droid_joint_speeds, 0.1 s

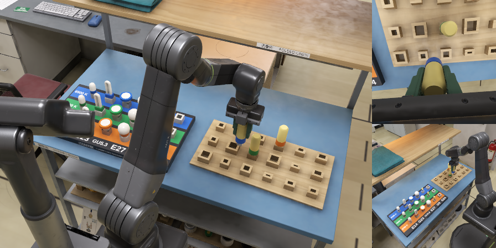R joints 14 34 87 0 59 -12, 510 -183 1039, 0 0 -100, -4 -100 0, 32. Torso joints 527. Base. Camera -411 -335 1997, 66 25 -71, 36 -93 1

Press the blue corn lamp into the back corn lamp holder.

[-0.54, 0.03, -0.14, -0.03, 0.11, 0.51, 1.00, 0.000, 0.000, 0.000, 0.00]
